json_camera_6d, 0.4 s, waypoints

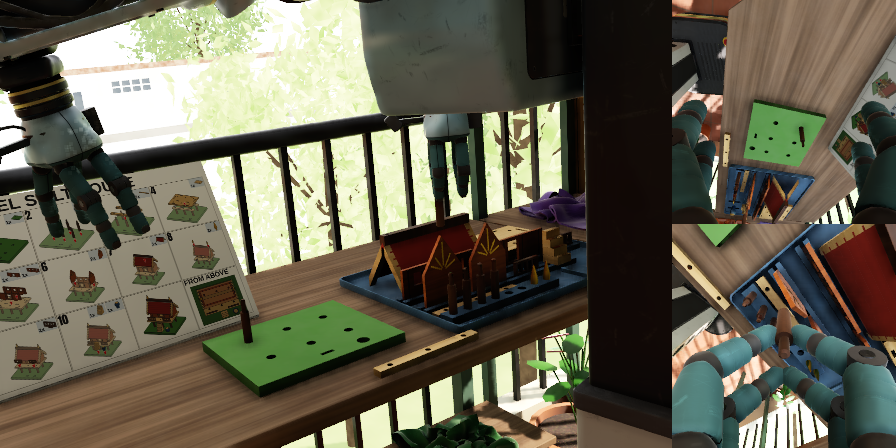R 177 -53 1012, 11 97 22, 7 -23 97, 7, tips 19 -11 130, 19 12 131, -19 5 129, -19 -6 129. L -272 1 738, 24 90 37, -73 -8 68, 112, tips 19 66 131, 19 -66 131, -19 -66 131, -19 66 131. Base. Camera 398, -11 -97 -23
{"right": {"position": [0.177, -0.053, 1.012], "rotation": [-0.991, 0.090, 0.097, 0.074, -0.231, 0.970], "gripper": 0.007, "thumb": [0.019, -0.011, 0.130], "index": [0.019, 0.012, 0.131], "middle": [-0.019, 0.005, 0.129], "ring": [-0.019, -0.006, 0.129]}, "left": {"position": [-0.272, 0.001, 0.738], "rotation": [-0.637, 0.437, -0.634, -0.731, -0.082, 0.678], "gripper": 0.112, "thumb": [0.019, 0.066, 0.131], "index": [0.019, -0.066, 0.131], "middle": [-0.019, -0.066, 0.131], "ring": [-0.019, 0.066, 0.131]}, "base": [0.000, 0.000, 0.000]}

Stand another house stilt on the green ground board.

{"right": {"position": [0.019, 0.008, 0.994], "rotation": [-0.992, 0.089, 0.087, 0.064, -0.234, 0.970], "gripper": 0.000, "thumb": [0.019, 0.000, 0.125], "index": [0.019, -0.007, 0.122], "middle": [-0.019, -0.008, 0.122], "ring": [-0.019, 0.006, 0.122]}, "left": {"position": [-0.273, 0.001, 0.738], "rotation": [-0.637, 0.439, -0.634, -0.731, -0.083, 0.677], "gripper": 0.111, "thumb": [0.019, 0.066, 0.131], "index": [0.019, -0.066, 0.131], "middle": [-0.019, -0.066, 0.131], "ring": [-0.019, 0.066, 0.131]}, "base": [0.000, 0.000, 0.000]}
